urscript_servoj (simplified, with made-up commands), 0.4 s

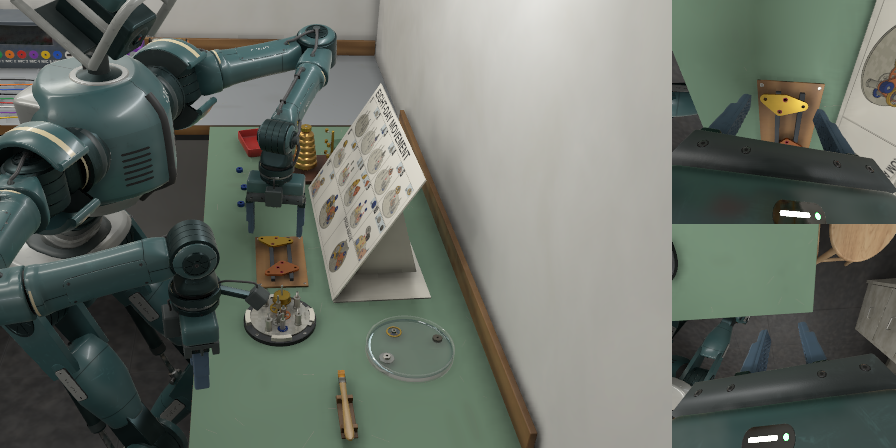R joints 95 75 -84 110 -85 100 1, 400 -369 141, 0 0 -100, 56 -83 0, 40. L joints 101 45 -110 134 88 -76 13, 307 142 45, 0 -1 -100, 97 26 0, 88. Torso joints 332. Base. Camera 808 -1096 935, -24 80 -55, 95 32 5
right: servoj([1.6539, 1.3139, -1.4647, 1.9217, -1.4833, 1.7393, 0.0230])
right: rq_move(163)
left: servoj([1.7673, 0.7803, -1.9131, 2.3442, 1.5320, -1.3227, 0.2352])
left: rq_move(52)
set_torso([0.332])
set_base([0.000, 0.000, 0.0000])

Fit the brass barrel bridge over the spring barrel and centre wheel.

right: servoj([1.6546, 1.3132, -1.4644, 1.9216, -1.4833, 1.7402, 0.0236])
left: servoj([1.7554, 0.7920, -1.9245, 2.3475, 1.5115, -1.3146, 0.2362])
set_base([0.000, 0.000, 0.0001])
